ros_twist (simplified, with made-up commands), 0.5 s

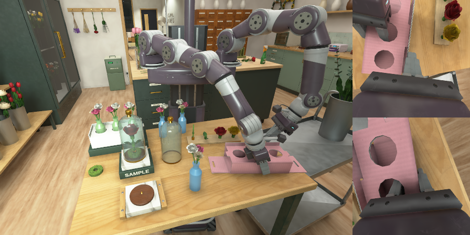R 451 253 20, -1 42 -91, 100 -6 -3, 36. L 349 305 86, -10 -50 -86, -99 8 6, 0. Base. Camera 982 -115 535, -89 3 -46, 5 100 -2

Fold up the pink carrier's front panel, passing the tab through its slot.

right_twist: {linear: {x: -0.002, y: 0.000, z: 0.001}, angular: {x: 0.00, y: -0.09, z: 0.00}}
right_gripper: {position: 0.030}
left_twist: {linear: {x: 0.012, y: -0.002, z: 0.000}, angular: {x: 0.00, y: 0.00, z: 0.00}}
left_gripper: {position: 0.000}
cmd_vel: {linear: {x: 0.000, y: 0.000}, angular: {z: 0.000}}
